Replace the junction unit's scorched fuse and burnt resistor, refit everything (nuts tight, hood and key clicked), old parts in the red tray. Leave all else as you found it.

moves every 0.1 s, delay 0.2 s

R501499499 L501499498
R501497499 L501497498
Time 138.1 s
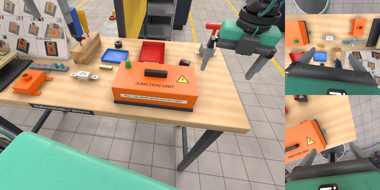C550 R557564327500600500594501467110e633522273 L430544364500600500405500532110e368498295

R500492498e500493501 L500491499e502492502
R500485498e500485501 L500483499e501484502
R501478498e500479501 L501477498e502477502
R501473499e499478501 L501473498e503475501
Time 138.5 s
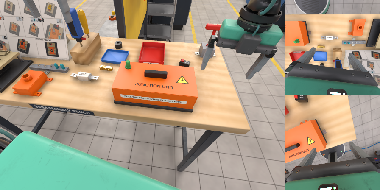C550 R557564326499600500594500467110e633522273 L430543364500600500405500532110e368499295

R501473499e499478501 L501473498e503476501
R501476499e499479501 L501476498e502478502
R501479499e500480501 L500479499e501479502
R500478499e500480501 L500478499e502478502
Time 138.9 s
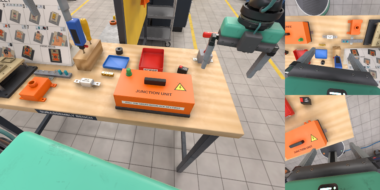C550 R557562327500600500594500467110e633522273 L430542364500600500405500532110e368499295

R500479498e500480501 L501478499e502478502
R501479498e500480501 L501478498e502478502
R501479498e500480500 L501479498e501478502
R501478499e500480501 L500479498e501478502
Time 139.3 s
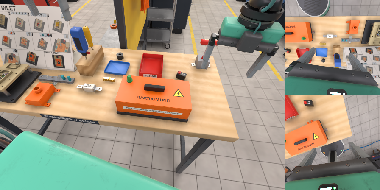C550 R557562327500600500594500467110e633522273 L430542364500600500405500532110e368499295

R500481499e500480501 L500481498e501479502
R500488499e501485501 L501487499e500483502
R501495498 L501494499
hold
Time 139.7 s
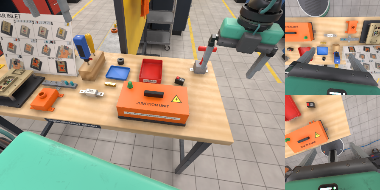C550 R557563327500600500594500467110e633522273 L430543364500600500405500532110e368499295

hold
hold
hold
B500499502
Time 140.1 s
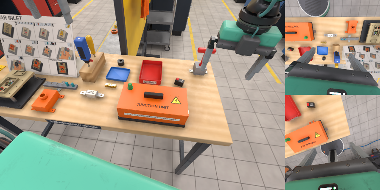C550 R558564327500600500594500467110e633522273 L430544364500600500405500532110e368498295

B502493513
B505483531
B507474548
B509468558
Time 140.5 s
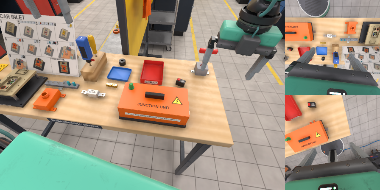C550 R558564327500600500594500467110e634522272 L430544364501600500405500532110e369498296

B509467560
B509470556
B506477543
B504487526
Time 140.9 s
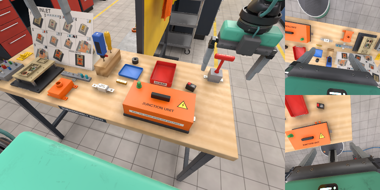C550 R558564327499600500594501467110e632522271 L430543364500600500405500532110e368498298

R498499499
hold
hold
hold
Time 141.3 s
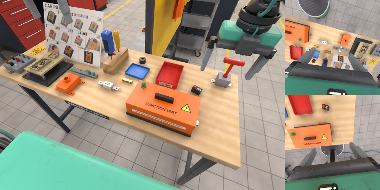C550 R557564326499600500594500467110e633522273 L430544364500600500405500532110e368498295

hold
hold
L500499498
L497500496499501499500
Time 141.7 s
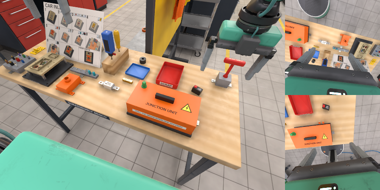C550 R557564327500600500594500467110e633522273 L430544364500600500405500532110e368498295

L494502493498503498500
L492504491498504498500e493507496
L490505489497505497500e491508494
L488506486496507496500e488512492
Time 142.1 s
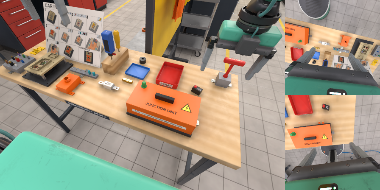C550 R557564327500600500594500467110e633522273 L428544363502600498406503535110e366500294

L486509484495509495500e486516492
L486512482495510493500e484520491
L487513481495512492500e483524492
L488515480495513491500e483528493
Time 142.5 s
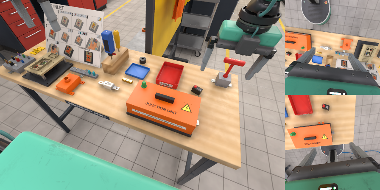C550 R557564327499600500594500467110e633522273 L423548358508599492411511545110e361506291

L490518480495514490500e484531494
L492520481495515489500e485533495
L495521483496515489500e486536497
L499523486497515488500e489538501
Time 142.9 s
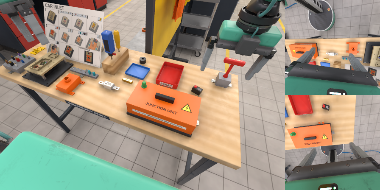C550 R557564327499600500594500467110e633522273 L418557349521596481427529561110e351523286

L503525490498514488500e491542504
L507525493499514488500
L512525495500514488500e498542512
L517526497500515489500e502543517
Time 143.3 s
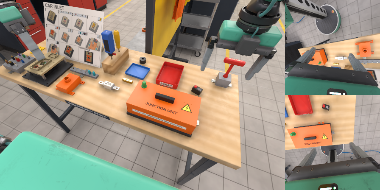C550 R558564327500600500594500467110e633522273 L418566346532591473445541573110e348536287

L523525500501515490500e506547523
L528524502501515490500e511547529
L533521504502515491500e516540532
L538518506504515493500e520535535
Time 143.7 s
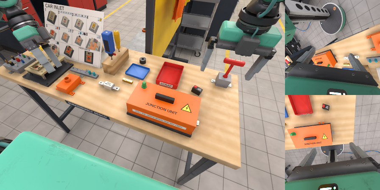C550 R558565327500600500594500467110e633522273 L426578346540585466469548582110e348554293

L541516508504514495500e524528538
L544514509505513496500e527521539
L545512511506512498500e529515539
L546509511507511500500e531509539
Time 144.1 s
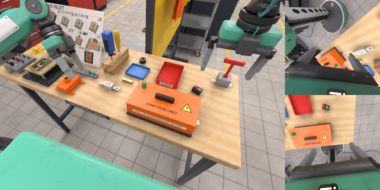C550 R558564326500600500594500467110e633522273 L444586349539583460494545589110e359569310

L547506510507510501500e534504539
L546504508508510502500e535499537
L545502507509511503500e535493535
L543500506510511504500e535486533
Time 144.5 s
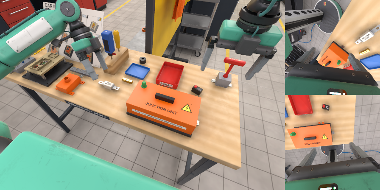C550 R557564326500600500594500467110e633522273 L461589354533586462507538592110e369572323

L540499505511510504500e535482530
L537498504511509505500e533481526
L534497504511508505500e532478523
L530496503510508506500e530476520
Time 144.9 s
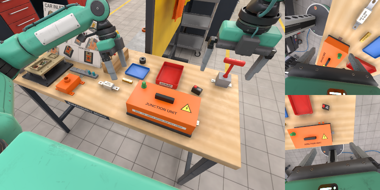C550 R557564326500600500594500467110e633522273 L479590356522593471520525595110e383567336

L526496503510508506500e528476517
L523495503510507505500e528478514
L520495503510506505500e524479511
L517495503509505505500e522479509
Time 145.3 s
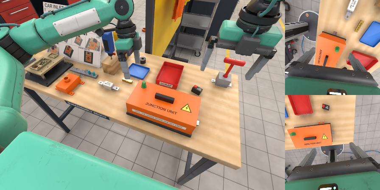C550 R557564326500600500594500467110e633521273 L491588358511598483530513594110e396556345

L513496502507504504500e520482507
L511496502506504504500e516483505
L508497502506503503500e512485503
L506497501505502502500
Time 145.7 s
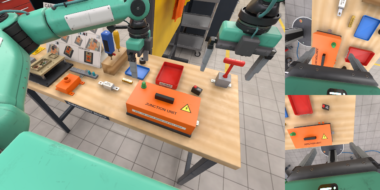C550 R557565326500600500594500467110e633522273 L498588360503600494536504593110e404548348

L504497500503501501500
L502498499501501501500
hold
hold
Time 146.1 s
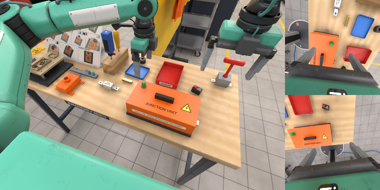C550 R557564326499600500594501467110e633522273 L500586361500600500539500592110e409543350

hold
hold
L499499498
L499498498
L499498498
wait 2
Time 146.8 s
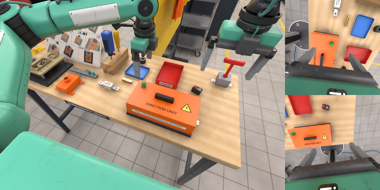C550 R557564326499600500594501467110e633522273 L500586360500600500539500592110e409543349

L500510498500500500460
L501521498500500500460
L501530497500500500460e499511501
L501532497501500500460e499513501
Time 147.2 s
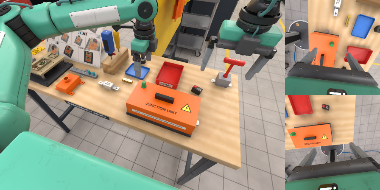C550 R557564326499600500594501467110e633522273 L500589360500600500539500592087e408544350

L501534496501500500465e499515501
L501534496
L500530498
L500524499
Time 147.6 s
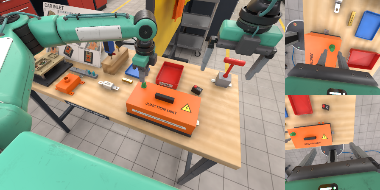C550 R557564326499600500594501467110e633521273 L501603359500600500539500592034e408549350

L500513499
hold
L500499498
hold
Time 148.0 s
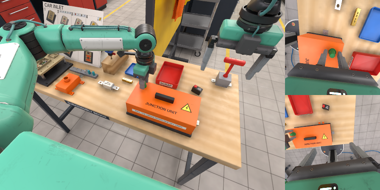C550 R557564326499600500594501467110e633521273 L501611359500600500539500592034e408554350

L500499499500500500466
hold
hold
hold
